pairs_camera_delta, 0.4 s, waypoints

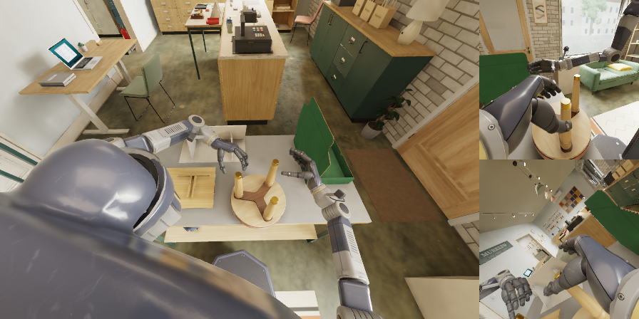R 196 10 634, -91 -36 23, 42 -84 34, 93, tips 15 -7 125, 21 100 126, 4 101 125, -13 101 122, -28 101 104. L -22 39 645, 27 94 22, -94 21 28, 69, tips 15 -5 124, 21 -88 126, 4 -89 125, -13 -90 122, -27 -88 110. Base. Head 32 54. Camera 828, -1 -58 -82

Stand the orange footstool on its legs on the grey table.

R: position x=+0 y=+0 z=+0 grip=-1 thumb thumb_x=+0 thumb_y=+0 thumb_z=+0 index index_x=+0 index_y=+0 index_z=+0 ring ring_x=+0 ring_y=+0 ring_z=+0 little little_x=+0 little_y=+0 little_z=+0 | L: position x=-9 y=-3 z=+12 rotation rx=-21.8 ry=-2.2 rz=-10.3 grip=-1 thumb thumb_x=+0 thumb_y=+0 thumb_z=+0 index index_x=+0 index_y=+0 index_z=+0 middle middle_x=+0 middle_y=+0 middle_z=+0 ring ring_x=+0 ring_y=+0 ring_z=+0 little little_x=-1 little_y=-3 little_z=-2 | base forward=+0 left=+0 turn_left=+0.0 | head pan=-0.1 tilt=+0.0
